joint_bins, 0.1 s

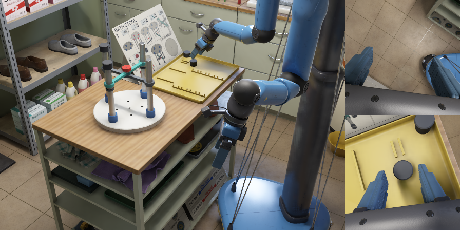R joints 61 -6 89 11 -51 160, 313 -570 75, 38 -39 -84, -72 -70 -1, 52. L joints 44 -3 118 11 -101 124, 379 450 231, 30 4 -95, -24 -96 -12, 94. Torso joints 842. Base. Camera 595 1431 1047, -6 -83 -56, -100 8 -1

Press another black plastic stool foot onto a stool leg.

127 131 121 127 132 129 142 128 128 128 128 128 128 255 128 128 128 128
